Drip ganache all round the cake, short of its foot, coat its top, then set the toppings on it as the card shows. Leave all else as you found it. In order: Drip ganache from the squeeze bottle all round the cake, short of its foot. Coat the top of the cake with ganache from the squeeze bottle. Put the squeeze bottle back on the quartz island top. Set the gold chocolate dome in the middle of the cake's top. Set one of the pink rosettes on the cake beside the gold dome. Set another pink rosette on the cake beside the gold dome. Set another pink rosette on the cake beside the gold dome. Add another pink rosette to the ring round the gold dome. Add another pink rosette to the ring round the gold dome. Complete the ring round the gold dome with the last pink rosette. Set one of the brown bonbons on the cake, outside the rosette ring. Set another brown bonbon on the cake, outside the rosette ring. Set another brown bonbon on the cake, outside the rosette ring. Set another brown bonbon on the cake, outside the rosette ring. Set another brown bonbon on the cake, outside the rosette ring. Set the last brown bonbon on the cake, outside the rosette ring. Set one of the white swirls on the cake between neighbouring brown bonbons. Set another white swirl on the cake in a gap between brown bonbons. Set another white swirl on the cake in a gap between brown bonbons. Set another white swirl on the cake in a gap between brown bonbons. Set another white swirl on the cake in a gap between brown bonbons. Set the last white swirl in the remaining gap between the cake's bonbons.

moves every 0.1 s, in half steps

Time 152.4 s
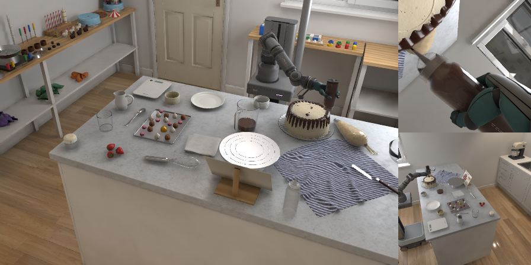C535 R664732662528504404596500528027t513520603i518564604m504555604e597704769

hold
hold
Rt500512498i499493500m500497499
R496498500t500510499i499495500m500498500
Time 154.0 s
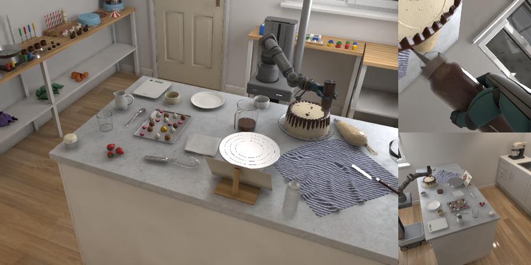C535 R660732659528504404596500528027t513520603i517564604m504556604e597705768

Rt500516497
Rt500515497
hold
hold
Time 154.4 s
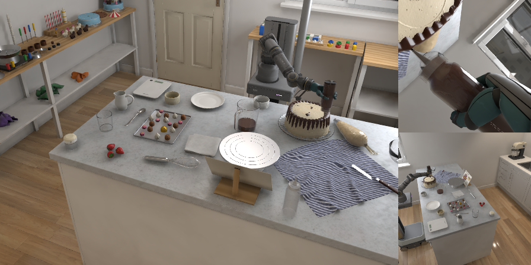C535 R660732659528504404596500528027t513520603i517564604m504555604e597705768

Rt500512498i500493500m500497500
R496496500t500510499i500495500m500498500
R481496491t500508499i500496500m500499500
R466496482t500507499i500496500
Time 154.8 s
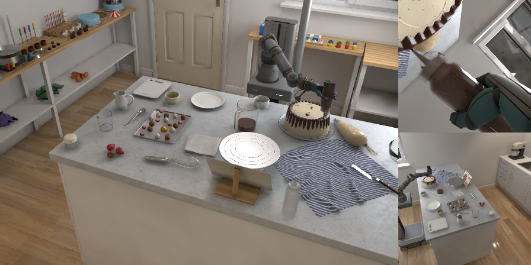C535 R659732658528504404596500528030t513518604i518565605m504556605e597705767

R466498482i500497500m500499500
R478498490t500507499
Rt500507500m500499500
Rt500506500i500497500
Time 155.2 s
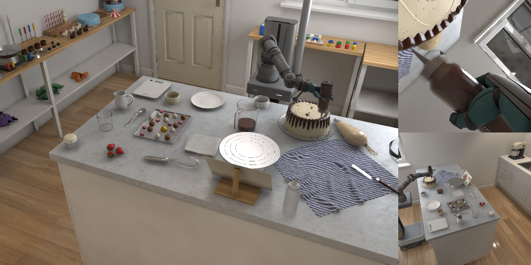C535 R656732656528504404596500529031t513517604i518566605m504556605e597706767

Rm500499500
Rm500500499
Rt500510499i499496500m500499500
Rt501517496i499492499m500497499
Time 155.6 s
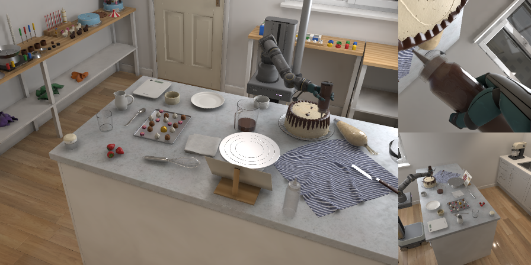C535 R656732656528504404596500528032t513517604i518566605m504557605e597706767

Rt501520495i499489499m500495499
hold
Rt500516496m500495498
Ri500490499
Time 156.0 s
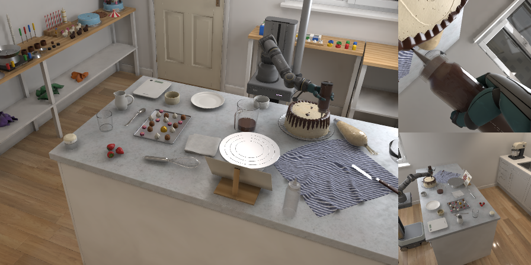C535 R656732656528504404596500528027t513520603i517564604m504555604e597706767

hold
hold
Rt500512498i499493500m500498500
R496496500t500509499i499495500m500499500
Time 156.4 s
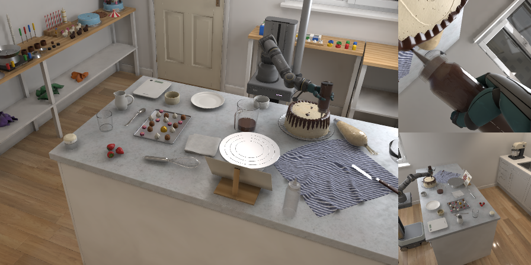C535 R656732656528504404596500528028t513520603i518564605m504555604e597706767

R480496494t500508499i500496500
R465496489t500507499i500496500m500499500
R465498489t500507499i500497500m500499500
Rt500507499
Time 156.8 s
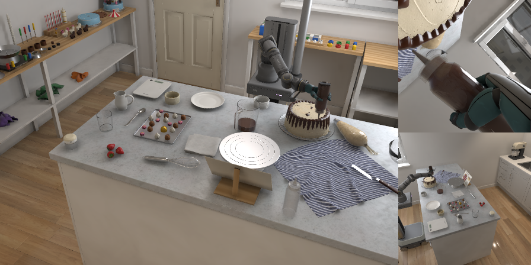C535 R652732655528504404596500528030t513518604i518565605m504556605e596707766

R488498499t500506500m500499500
hold
Ri500497500
Rm500500499
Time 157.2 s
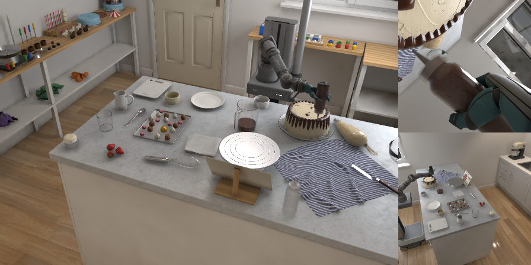C535 R651732655528504404596500528032t513517604i518566605m504556605e596707766

Rt500510499i500496500m500499500
Rt501517496i499492499m500497499
Rt501519496i499489499m500495499
Rt501519495m500495498
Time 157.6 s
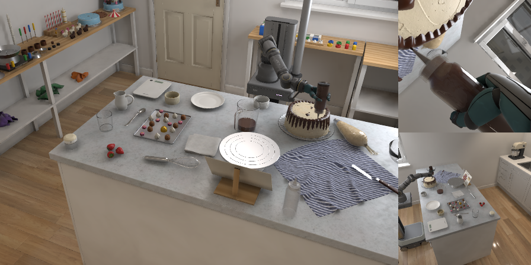C535 R651732655528504404596500528028t513519604i517565604m504556605e596707766

Rt501516496
hold
hold
Rt500512498i500493499m500498499
